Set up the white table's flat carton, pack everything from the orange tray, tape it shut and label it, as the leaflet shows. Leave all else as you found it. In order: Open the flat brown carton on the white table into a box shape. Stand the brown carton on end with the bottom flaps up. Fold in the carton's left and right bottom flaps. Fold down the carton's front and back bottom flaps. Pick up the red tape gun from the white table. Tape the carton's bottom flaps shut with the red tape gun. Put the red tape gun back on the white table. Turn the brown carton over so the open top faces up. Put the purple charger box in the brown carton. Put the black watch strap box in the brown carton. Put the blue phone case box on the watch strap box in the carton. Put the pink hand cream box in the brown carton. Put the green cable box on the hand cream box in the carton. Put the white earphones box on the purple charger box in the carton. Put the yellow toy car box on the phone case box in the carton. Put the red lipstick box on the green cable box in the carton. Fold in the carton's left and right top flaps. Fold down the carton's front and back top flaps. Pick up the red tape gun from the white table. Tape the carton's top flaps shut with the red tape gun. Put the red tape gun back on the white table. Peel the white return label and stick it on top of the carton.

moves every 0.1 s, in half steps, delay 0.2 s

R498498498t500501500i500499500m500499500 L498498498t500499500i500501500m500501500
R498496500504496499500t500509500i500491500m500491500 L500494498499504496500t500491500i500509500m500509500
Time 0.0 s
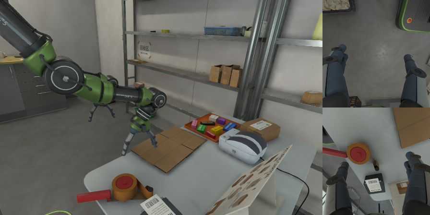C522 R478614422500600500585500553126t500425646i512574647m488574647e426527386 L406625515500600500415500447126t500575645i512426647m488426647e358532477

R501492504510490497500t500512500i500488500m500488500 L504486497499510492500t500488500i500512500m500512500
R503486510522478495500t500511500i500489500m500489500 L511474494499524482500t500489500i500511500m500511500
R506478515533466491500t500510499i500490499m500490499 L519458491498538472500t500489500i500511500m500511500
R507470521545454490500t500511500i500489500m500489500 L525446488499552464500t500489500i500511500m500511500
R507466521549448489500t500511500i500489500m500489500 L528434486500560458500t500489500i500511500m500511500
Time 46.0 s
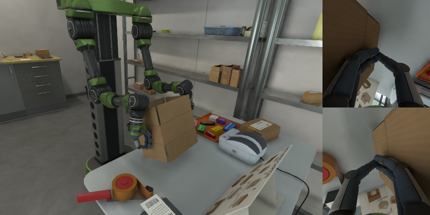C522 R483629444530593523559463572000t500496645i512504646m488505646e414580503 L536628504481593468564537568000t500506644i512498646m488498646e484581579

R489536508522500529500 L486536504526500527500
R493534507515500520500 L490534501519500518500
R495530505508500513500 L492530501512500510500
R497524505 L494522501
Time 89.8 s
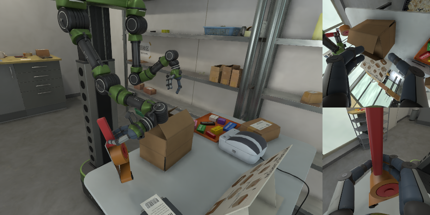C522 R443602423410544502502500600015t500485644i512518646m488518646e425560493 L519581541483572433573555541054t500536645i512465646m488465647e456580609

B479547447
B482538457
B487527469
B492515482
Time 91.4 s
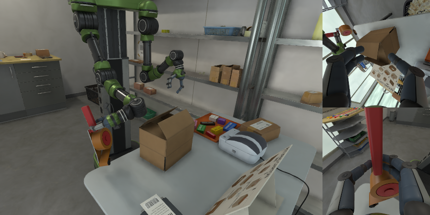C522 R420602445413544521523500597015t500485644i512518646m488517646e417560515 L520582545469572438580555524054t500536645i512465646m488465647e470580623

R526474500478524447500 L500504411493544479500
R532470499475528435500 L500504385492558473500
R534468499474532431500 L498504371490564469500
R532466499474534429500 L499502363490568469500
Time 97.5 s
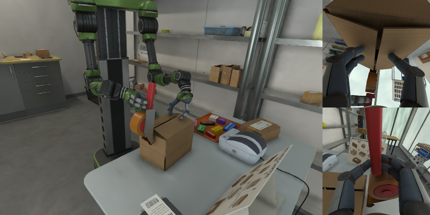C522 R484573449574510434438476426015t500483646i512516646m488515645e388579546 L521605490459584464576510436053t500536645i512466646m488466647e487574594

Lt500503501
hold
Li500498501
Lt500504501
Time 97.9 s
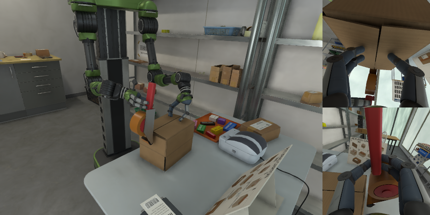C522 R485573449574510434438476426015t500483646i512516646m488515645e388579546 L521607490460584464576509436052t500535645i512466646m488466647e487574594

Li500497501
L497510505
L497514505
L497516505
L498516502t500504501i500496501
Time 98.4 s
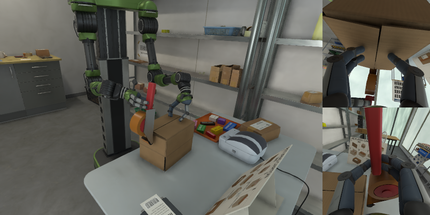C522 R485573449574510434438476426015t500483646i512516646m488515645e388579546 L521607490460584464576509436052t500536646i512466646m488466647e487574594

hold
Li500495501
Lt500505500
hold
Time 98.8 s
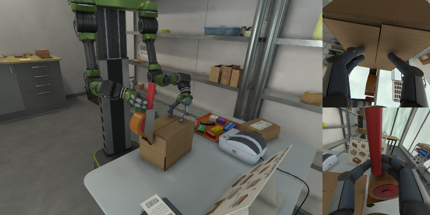C522 R484573449574510434438476426015t500483646i512516646m488515645e388579546 L522608490460584464576509436052t500535646i512466647m488466647e487574594

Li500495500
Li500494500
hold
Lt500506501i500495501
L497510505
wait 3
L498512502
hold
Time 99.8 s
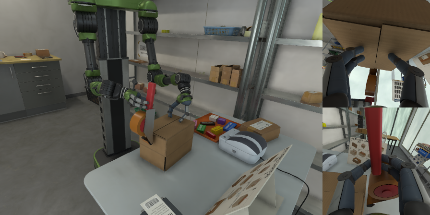C522 R484573449574510434438476426015t500483646i512516646m488515645e388579546 L521608490460584464576509436054t500536646i512465646m488466647e486574595

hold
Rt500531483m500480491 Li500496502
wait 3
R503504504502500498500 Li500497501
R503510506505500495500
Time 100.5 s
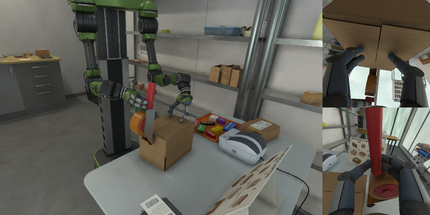C522 R484573449574510434438476426015t500483645i512516646m488515645e388579546 L522608490460584464576509436054t500536646i512465647m488466647e487574595

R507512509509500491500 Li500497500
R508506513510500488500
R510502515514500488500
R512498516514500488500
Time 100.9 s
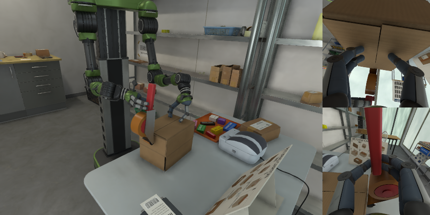C522 R485575450575510434437481425015t500484645i512516646m488516645e387579546 L522608490460584464576509436054t500536646i512465647m488466647e487574595

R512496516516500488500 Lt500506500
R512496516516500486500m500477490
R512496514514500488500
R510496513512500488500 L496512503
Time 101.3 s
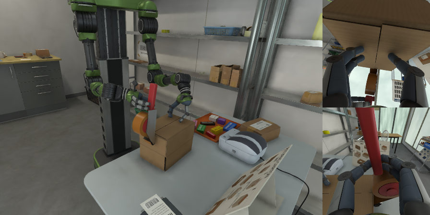C522 R487575452575510435436491424016t500484645i512516646m488518646e387579547 L522608490460584464576509436054t500536645i512465647m488466647e487574595

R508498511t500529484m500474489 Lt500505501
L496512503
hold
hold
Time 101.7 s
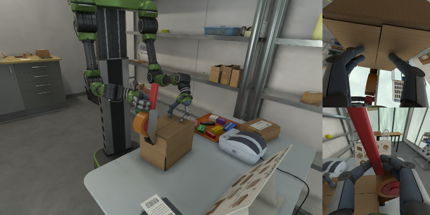C522 R488575453575510435435496424016t500484645i512515646m488520646e387579548 L522608490460584464576509436054t500537645i512465646m488466647e487574595

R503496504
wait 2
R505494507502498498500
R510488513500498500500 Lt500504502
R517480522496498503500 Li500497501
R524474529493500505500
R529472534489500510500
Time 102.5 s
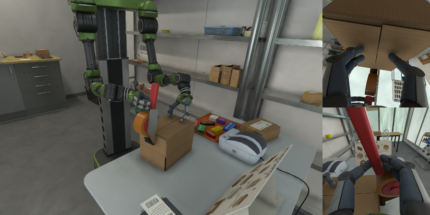C522 R488574454575510435435496424016t500484645i512515646m488520646e387579548 L522608490460584464576509436054t500537645i512465646m488466647e486574595

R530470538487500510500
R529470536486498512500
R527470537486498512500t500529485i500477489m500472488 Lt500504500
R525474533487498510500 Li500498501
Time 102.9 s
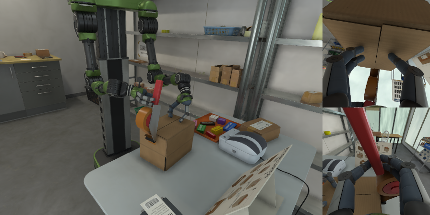C522 R493570459575510434436485425016t500484645i512515646m488520646e387579549 L522608490460584464577508436054t500536646i512465647m488466647e486574595

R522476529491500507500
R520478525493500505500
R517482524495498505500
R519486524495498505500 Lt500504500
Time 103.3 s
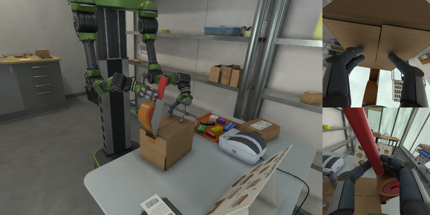C522 R496567463574510434437475426016t500484645i512515645m488520646e388579549 L522608490460584464576509436054t500536646i512465647m488466647e486574595

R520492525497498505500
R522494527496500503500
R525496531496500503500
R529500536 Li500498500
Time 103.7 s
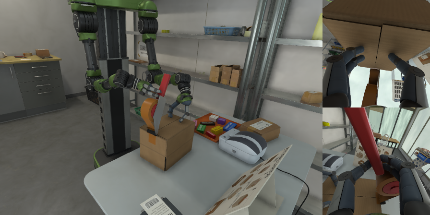C522 R499565466574509433439469427016t500484645i512515646m488520646e389579549 L522608490460584464576509436054t500537645i512465647m488466647e487574595

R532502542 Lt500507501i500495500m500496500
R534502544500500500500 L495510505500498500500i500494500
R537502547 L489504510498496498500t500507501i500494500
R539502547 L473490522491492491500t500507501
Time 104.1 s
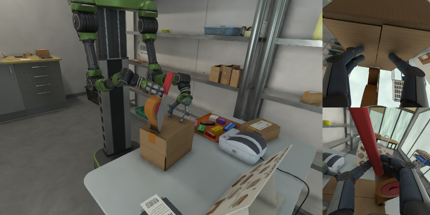C522 R504564472574509433439466428016t500484645i512515646m488519646e390579550 L522608490460584464576508436056t500537645i512463647m488464647e486574595

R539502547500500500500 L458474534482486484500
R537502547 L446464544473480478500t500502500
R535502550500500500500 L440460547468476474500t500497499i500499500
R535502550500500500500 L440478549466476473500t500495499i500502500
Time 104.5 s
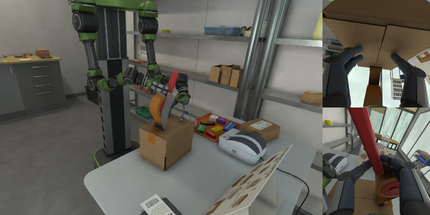C522 R510564479574509433439465429016t500484645i512515646m488519646e391579551 L518606493467584457580501440066t500544646i512459647m488462647e480578604

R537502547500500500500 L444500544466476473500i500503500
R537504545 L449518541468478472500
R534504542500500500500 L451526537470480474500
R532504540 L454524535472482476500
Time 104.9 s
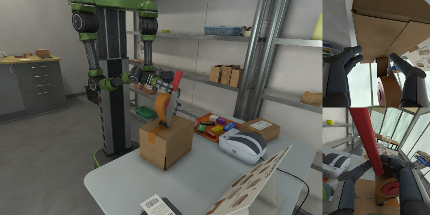C522 R515564485573509433439464429016t500484645i512515646m488519646e392579552 L511603499483579441585481451062t500540645i512460647m488462647e471580618

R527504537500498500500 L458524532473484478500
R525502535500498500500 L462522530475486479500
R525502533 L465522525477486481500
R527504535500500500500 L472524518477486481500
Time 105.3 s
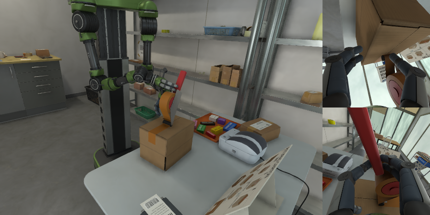C522 R521565492573509433440462429016t500484645i512515646m488519646e395579552 L503607505503569428586461466061t500539645i512462647m488462647e466579637

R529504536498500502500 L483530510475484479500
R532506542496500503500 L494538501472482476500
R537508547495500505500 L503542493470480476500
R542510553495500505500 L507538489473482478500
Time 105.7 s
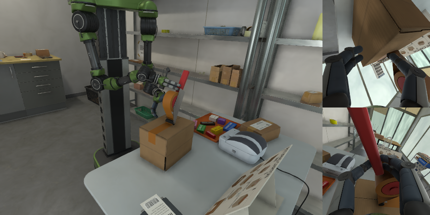C522 R525565497573509433440461430016t500484645i512515646m488519646e396578552 L500611508514560422584451477061t500539645i512462647m488462647e467578641

R544512556493500507500 L505530489477488481500
R547514560491500507500 L503520493484492488500
R549516564489500510500
R552518565489500510500
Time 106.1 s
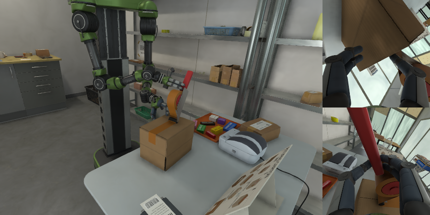C522 R532567505573509432442455432016t500484645i512515646m488519646e402577553 L501617506530544415578437494062t500541645i512462647m488462647e469579637

R552518565487500510500 Lt500495501
R551518561489498510500
R547518558489498510500 Lt500493501
R539514547493500507500
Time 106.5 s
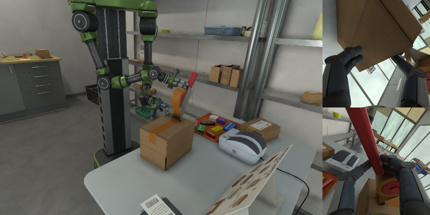C522 R540570515572508431445446436016t500484645i512515646m488519646e408576555 L501617506532541414576435497064t500543646i512462647m488462647e469579636

R527512535495500505500 Lt500492500
R515506520 Lt500491500
Lt500491499
Lt500490499
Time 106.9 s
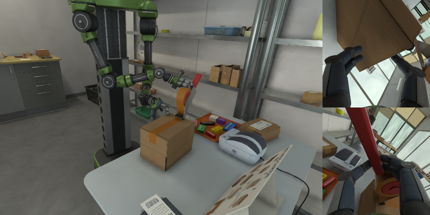C522 R546572522572508431448439439016t500484645i512515646m488519646e413574557 L501617506532541414576435497064t500542646i512462647m488462647e469579636

hold
Lt500490499
R500498500
Lt500490499
R503500504 Lt500490499
R505504509502500498500 Lt500489499
R511508521500500500500
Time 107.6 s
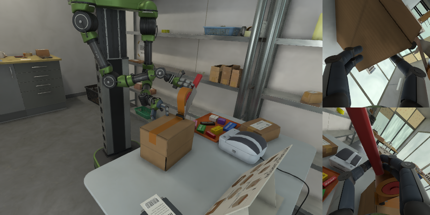C522 R547572523572508431449439440016t500484645i512515646m488519646e413574557 L501617506532541414576435497062t500541646i512462647m488462647e469579636

R514512528496500503500i500478489m500472487
R517514532491500507500
R514516530486500512500 Lt500489499
R513512522480500517500
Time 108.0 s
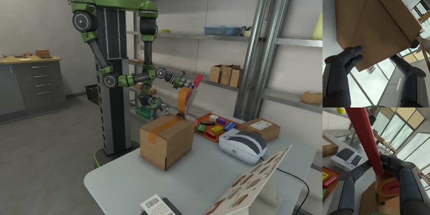C522 R548573526572507431450437441016t500484645i512515646m488519646e415573558 L501617506532541414576435497061t500540645i512462647m488462647e469579636

R510510517475500522500
R510508513473500524500 Lt500489499
R508508513471500524500
R513510518473500522500 Lt500488499
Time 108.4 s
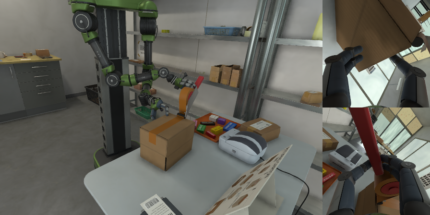C522 R551575530571507430456427448016t500484645i512516646m488519646e418572559 L501617506532541414576435497061t500540645i512462647m488462647e469579636

R520514525473500522500
R525518531476500519500i500476489m500475488
R527518535480500517500
R522516529484500512500
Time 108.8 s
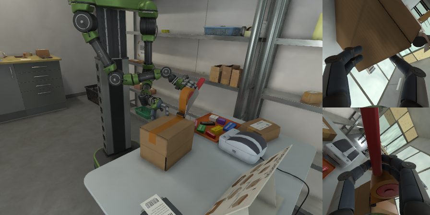C522 R553578533570505429467414461015t500484645i512516646m488517645e423569561 L501617506532541414576435498061t500540645i512462647m488462647e469579636

R515510522487500510500
hold
hold
hold
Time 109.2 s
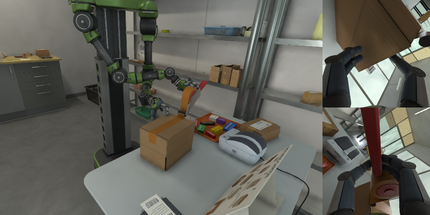C522 R557581537570504429473409468015t500484645i512516646m488517645e427567564 L502617506532541414576435498060t500539645i512462647m488462647e469579636

R498498500
hold
hold
Rm500476489
hold
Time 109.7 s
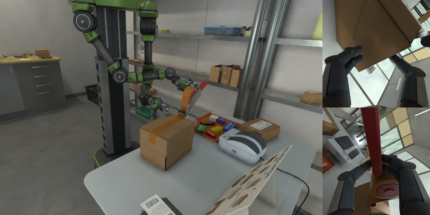C522 R557581538570504429474409469015t500484645i512516646m488517645e428567564 L502617506532541414576435498060t500539645i512462647m488462647e469579636

R495496497
hold
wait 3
R498504500496500503500
R500512502 Lt500488499
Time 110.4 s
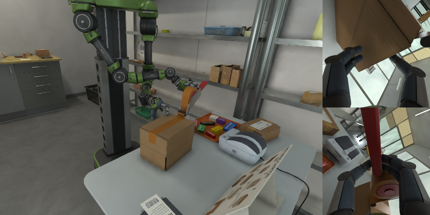C522 R557581537570504429474409469015t500484645i512516646m488517645e427567563 L502617506532541414576435498060t500539645i512462647m488462647e469579636

R505526505495500505500
R507540509493500505500
R510548511491500507500
R510546511487500510500
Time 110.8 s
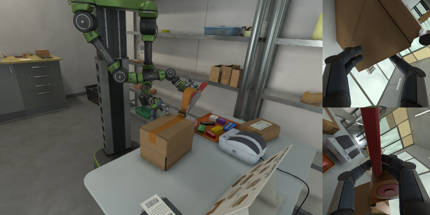C522 R558585538570504429475408470015t500484645i512517646m488517645e429566564 L502617506532541414576435498060t500539645i512462647m488462647e469579636

R505534507484500512500
R500524502482500517500
R495512497480500517500 L498512502
R495506495480500517500
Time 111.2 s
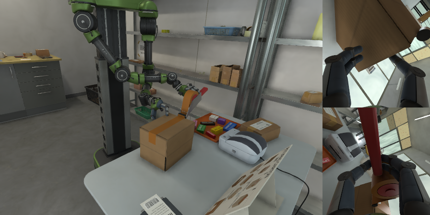C522 R560591540570502429480405478015t500484645i512516646m488517645e432564565 L501617506532540414576435497060t500538645i512462647m488462647e469579636

R493504493480500517500
R495502495482500515500
Lt500490500
hold
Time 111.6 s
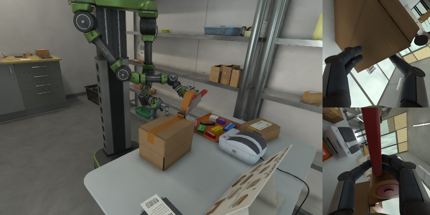C522 R559592539570501428489401487015t500484645i512517646m488517645e433563566 L501617506532540414576435497059t500538645i512462647m488462647e469579636

hold
Lt500490499
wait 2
R496498499496500503500
R495498497495500505500
R493498495493500505500
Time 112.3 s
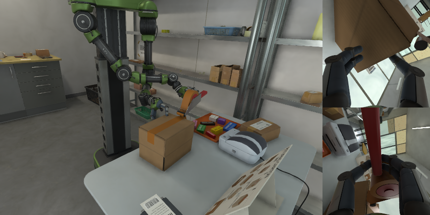C522 R559592539570501428491401489015t500484645i512517646m488517645e433563566 L501617506532540414576435497060t500538646i512462647m488462647e469579636

R493498495493500505500 Lt500491499
hold
R495496497 Lt500491499
Lt500491499
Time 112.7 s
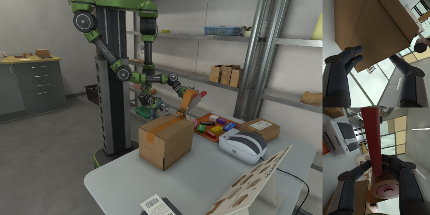C522 R558592538570501428493401492015t500484645i512517646m488517645e433563566 L501617506532540414576435497060t500539646i512462647m488462647e469579636

R498496498498500502500 L500512502t500491498
hold
hold
R496498499496500503500 Lt500491499
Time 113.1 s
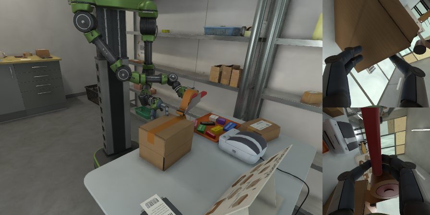C522 R558592538570501428493401493015t500484645i512517646m488517645e433563566 L501617506532540414576435497060t500539645i512462647m488462647e469579636

R495498497494500503500
R493498495493500505500
R493498495493500505500
hold
hold
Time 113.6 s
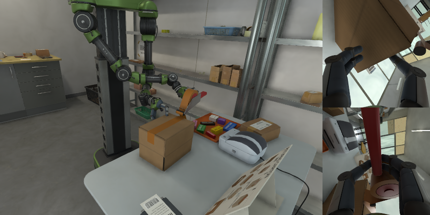C522 R558592537570500428495400494015t500484645i512517646m488517645e433563566 L501617506532541414576435497060t500539645i512462647m488462647e469579636

Lt500491500
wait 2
R496498499496500503500 Lt500491500
R495498495495500505500
R493498495493500505500
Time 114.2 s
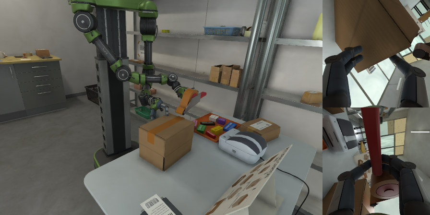C522 R557592537570500428496400496015t500484645i512517646m488517645e433563566 L501617506532541414576435497060t500539645i512462647m488462647e469579636

R493496493493500505500
R493498495495500505500
hold
R498498498
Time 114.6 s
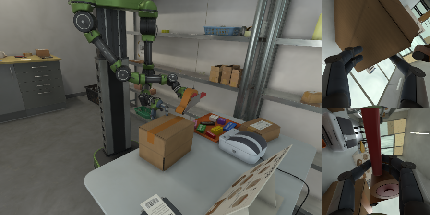C522 R557592536570500428498400498015t500484645i512517646m488517645e432564565 L501617506532540414576435497060t500539646i512462647m488462647e469579636

hold
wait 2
R496498499496500503500
R495498497495500505500t500530484m500477490
R493498495493500505500
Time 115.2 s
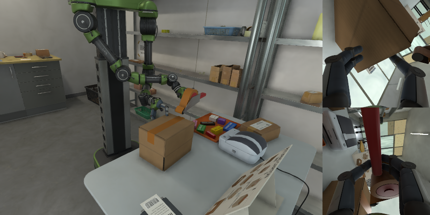C522 R556592536570500428499400499015t500484645i512517646m488517645e432564565 L501617506532540414576435497060t500539646i512462647m488462647e469579636

R493498495493500505500
hold
hold
Lt500491499
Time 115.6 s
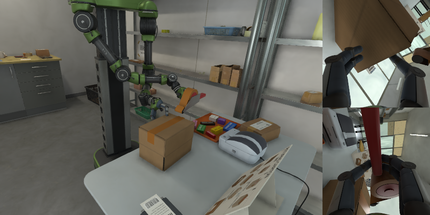C522 R556592535570500428501400501015t500484645i512517646m488517645e432564565 L501617506532540414576435497060t500539646i512462647m488462647e469579636

hold
hold
R491488491502500498500
R481476478507500493500
R464454457518500483500
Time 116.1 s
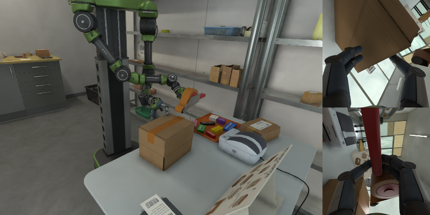C522 R556592535570500428501400502015t500484645i512517646m488517645e432564565 L501617506532540414576435497060t500539645i512462647m488462647e469579636

R449436439529500476500
R436420422536500469500
R429412413540500466500
R425408410541500464500
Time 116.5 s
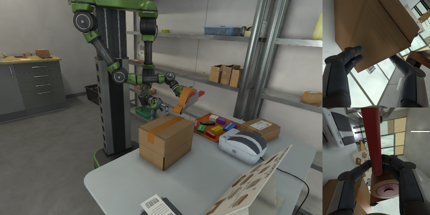C522 R550586529570501428492401491015t500484645i512517646m488517645e422570561 L501617506532540414576435497060t500539645i512462647m488462647e469579636

R422410408541500464500 L500512502503500504500
R420420404537500464500
R415432399534500467500
R410446395532500471500
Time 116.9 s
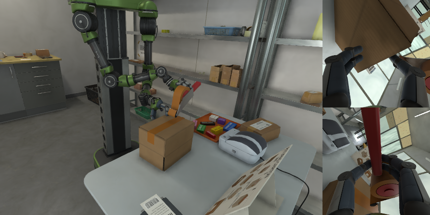C522 R539573514570505429474409468015t500484645i512517646m488517645e410575555 L501617506532540414576435497060t500539645i512462647m488462647e469579636

R408456392531500473500
R406462390529502474500
R406464390527502474500
R406464390527502474500
